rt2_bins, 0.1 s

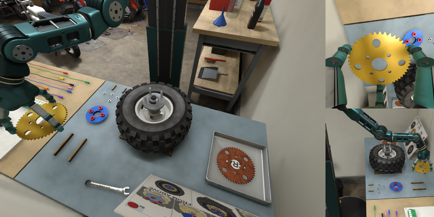R 616 -269 215, 0 0 -100, -72 69 0, 142, tips 0 -81 153, 68 39 153, -69 40 153. Base. Camera 811 174 615, -63 -13 -77, -22 98 1

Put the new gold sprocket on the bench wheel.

0 122 138 136 128 128 128 35 128 128 128 128 128 128 128 128 128 128 128 128
